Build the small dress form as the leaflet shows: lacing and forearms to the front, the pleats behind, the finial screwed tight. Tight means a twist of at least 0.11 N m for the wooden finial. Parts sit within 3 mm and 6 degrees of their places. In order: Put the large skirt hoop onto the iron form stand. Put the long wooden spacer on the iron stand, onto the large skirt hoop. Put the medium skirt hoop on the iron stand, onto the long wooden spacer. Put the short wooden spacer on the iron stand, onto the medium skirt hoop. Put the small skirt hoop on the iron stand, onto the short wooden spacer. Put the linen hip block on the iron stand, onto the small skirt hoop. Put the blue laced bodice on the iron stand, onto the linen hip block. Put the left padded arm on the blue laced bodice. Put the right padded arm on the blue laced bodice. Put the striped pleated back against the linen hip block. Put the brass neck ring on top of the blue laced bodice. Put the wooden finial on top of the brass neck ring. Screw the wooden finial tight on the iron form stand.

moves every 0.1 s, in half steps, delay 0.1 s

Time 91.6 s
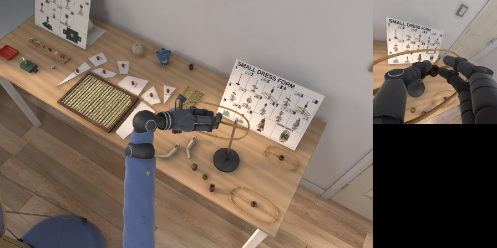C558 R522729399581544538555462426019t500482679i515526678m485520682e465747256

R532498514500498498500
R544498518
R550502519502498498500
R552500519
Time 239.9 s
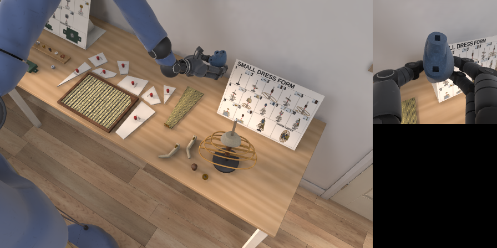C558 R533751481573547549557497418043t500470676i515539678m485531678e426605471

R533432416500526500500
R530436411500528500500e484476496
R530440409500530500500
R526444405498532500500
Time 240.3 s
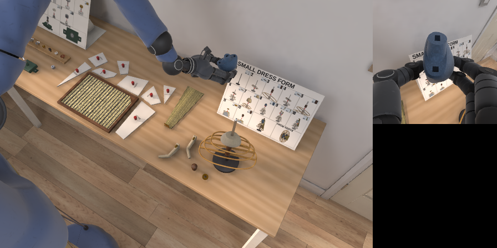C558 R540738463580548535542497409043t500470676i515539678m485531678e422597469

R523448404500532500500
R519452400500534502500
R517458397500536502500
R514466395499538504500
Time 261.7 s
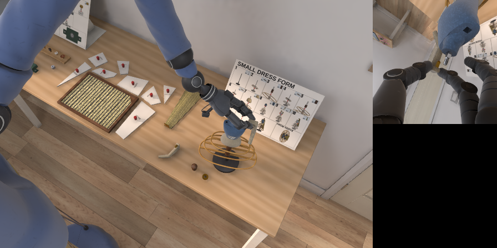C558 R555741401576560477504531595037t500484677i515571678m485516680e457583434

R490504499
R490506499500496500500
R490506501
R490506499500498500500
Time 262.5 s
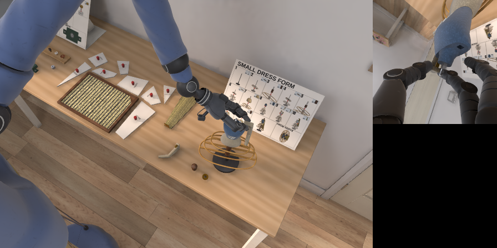C558 R552745401578560481501530595037t500484677i515571678m485516680e458586435

R498508498
R498510500
R498510500
R498508498
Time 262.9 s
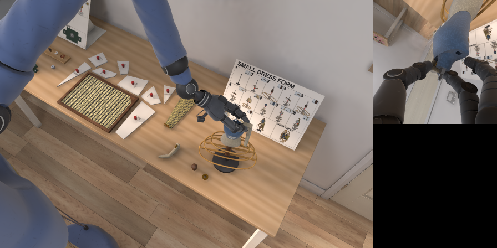C558 R551747401578559481500530595037t500484677i515571678m485516680e459588436

R498508498
R498508500
R498508500
R498508498
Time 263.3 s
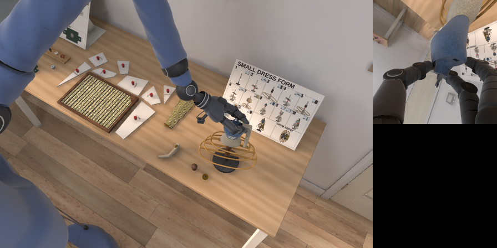C558 R551750402578559481500530595037t500484677i515571678m485516680e460590436

R498506498
R498496500t500500499m500495498
Rm500493496
Rt500502499m500491495
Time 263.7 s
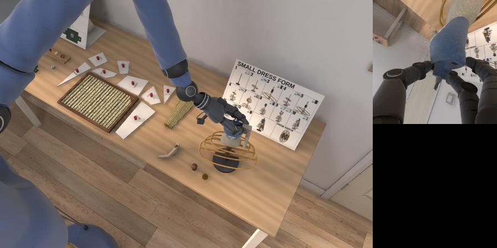C558 R551750402578559481500530595038t500483677i515571678m485516680e460591437

Rt500505499m500489494
Rt500507499m500487494
Rt500510498m500485494
hold
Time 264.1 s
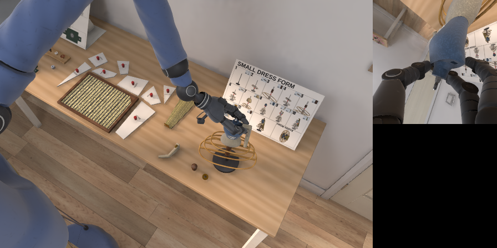C558 R551751402578559481500530595039t500482677i515571678m485515678e460591437

R497498496502500500500
R498502498t500502499m500496500
R498502498t500503498m500493499
R498498498t500504497m500490498
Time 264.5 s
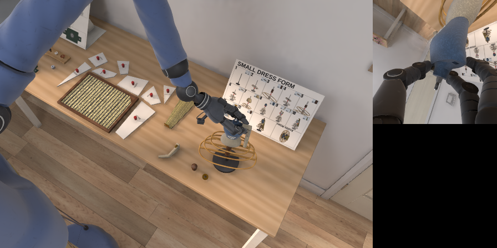C558 R551751402578560481500530596039t500482678i515571678m485516679e460591436

Rt500506496m500487496
Rt500508496m500484494
Rt500509496m500483492
R498496500
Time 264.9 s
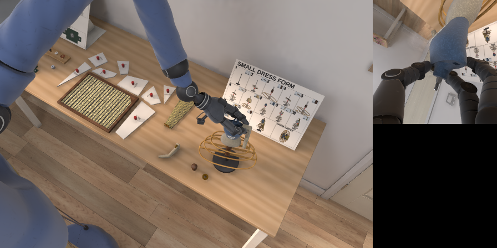C558 R551751401578560481500530596039t500482676i515571678m485515680e460591436

hold
hold
Rt500498501m500503500
Rt500490500m500510499
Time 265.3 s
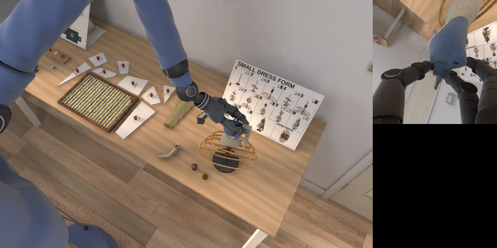C558 R551751402578560481500530596038t500482676i515571678m485514679e460591436

Rt500485500m500509498
Rt500486499m500509498
Rt500497500m500509500
Rt500504500m500506501
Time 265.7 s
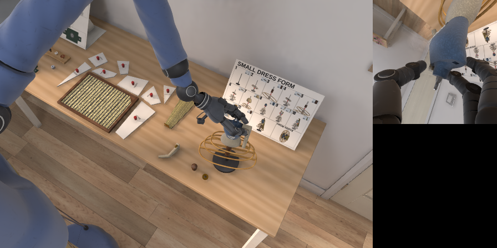C558 R551751402578560481500530596056t500469676i515571678m485523677e460591436

Rt500506500m500503501
Rt500504500
hold
hold
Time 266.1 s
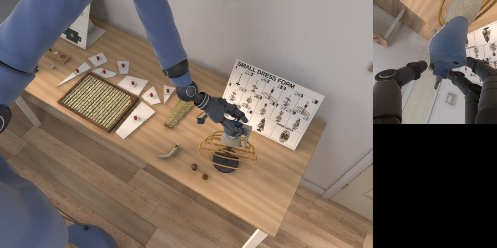C558 R551751402578560481500530596054t500473676i515571678m485529678e460591436

hold
R498478498
R496454498500500502500
R496428499497500506500
R492414501494500511500
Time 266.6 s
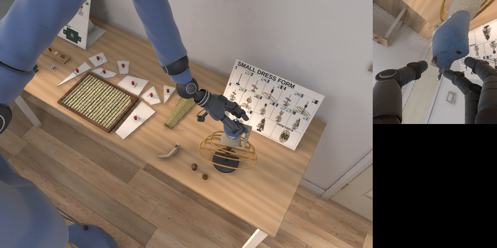C558 R551745402577560481500530595054t500474676i515571678m485529678e458587435

R483426508489498523500
R472450513484496530500
R463476521480496534500
R454494526478494533500
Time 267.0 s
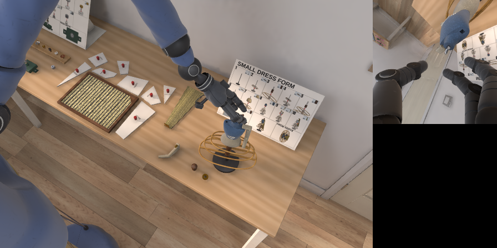C558 R547732403567570477492538592054t500474676i515571678m485528678e449569427

R448508532478494533500
R443518533478492531500
R439530532480490534500
R439540534480490534500
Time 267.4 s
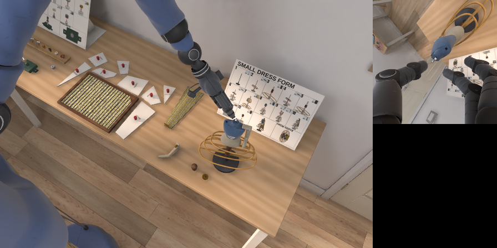C558 R536735410552579468477549584054t500474676i515571678m485528678e444566428

R441548535481490534500
R441556537483488534500
R443564539485488534500
R444570539487486535500
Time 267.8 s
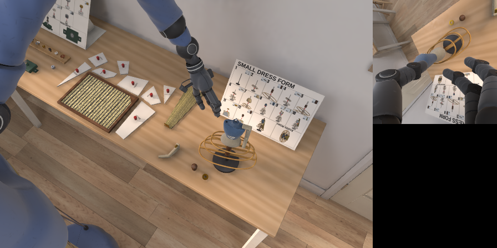C558 R523746418535585461458551575054t500474676i515571678m485528678e445570432

R447578537491486535500
R449584536493484535500
R455590535493484535500
R458594531495484536500e542592534
